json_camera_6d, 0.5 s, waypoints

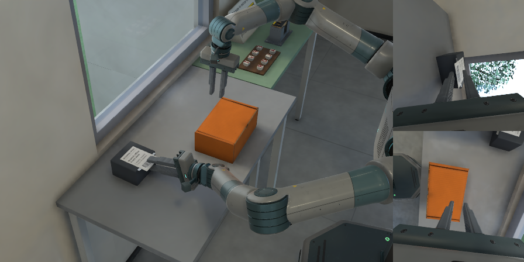R 74 -141 1722, -4 74 67, -90 -33 30, 28. L -149 112 1622, -83 -13 54, -22 -81 -54, 25. Base. Camera 1236, 0 -75 -66
{"right": {"position": [0.074, -0.141, 1.722], "rotation": [-0.443, 0.586, -0.678, -0.895, -0.326, 0.303], "gripper": 0.028}, "left": {"position": [-0.149, 0.112, 1.622], "rotation": [-0.504, 0.567, -0.651, -0.223, -0.814, -0.536], "gripper": 0.025}, "base": [0.000, 0.000, 0.000]}

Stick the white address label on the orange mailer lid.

{"right": {"position": [0.074, -0.142, 1.721], "rotation": [-0.443, 0.586, -0.678, -0.895, -0.327, 0.303], "gripper": 0.028}, "left": {"position": [-0.150, 0.112, 1.623], "rotation": [-0.505, 0.567, -0.651, -0.223, -0.814, -0.537], "gripper": 0.005}, "base": [0.000, 0.000, 0.000]}
